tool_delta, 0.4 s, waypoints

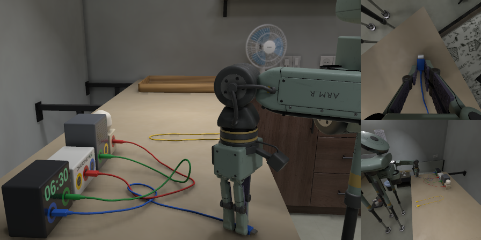R 106 334 535, 4 100 -3, -63 0 -78, 16. Base. Camera 354, 0 26 96, 100 0 0

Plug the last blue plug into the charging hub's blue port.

R481497462482499520484 B500500500
